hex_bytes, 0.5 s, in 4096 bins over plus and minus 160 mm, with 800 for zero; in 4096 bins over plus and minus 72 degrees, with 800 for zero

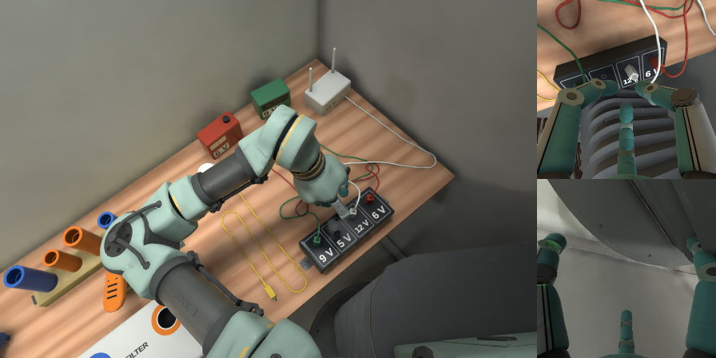R 477 1167 -42, -1 99 12, -40 -11 91, 142, tips 0 -82 147, 71 41 147, -71 41 147. L 67 629 234, 37 93 -8, 55 -15 82, 25, tips 0 21 147, 18 -10 146, -18 -11 146. Camera 1539, -10 90 42, 99 11 0

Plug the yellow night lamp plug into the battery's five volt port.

8008008008008008000008008008008008008008008008009035C34A288D86F45FD2D800800800800800800800800800
